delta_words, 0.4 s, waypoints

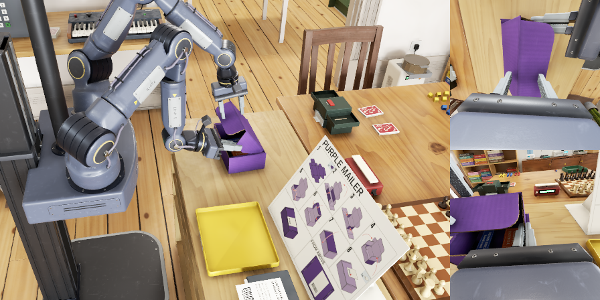R 70 899 1163, 91 32 25, 26 0 -96, 2. L 51 831 1266, 14 99 4, -96 15 -24, 56. Base. Camera 1764, 2 62 79, 100 -3 0

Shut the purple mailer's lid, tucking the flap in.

R right 1 up 1 tipaway 0 close 2 L right 24 down 29 away 6 tipnear 3 tipleft 10 open 1 B500500500
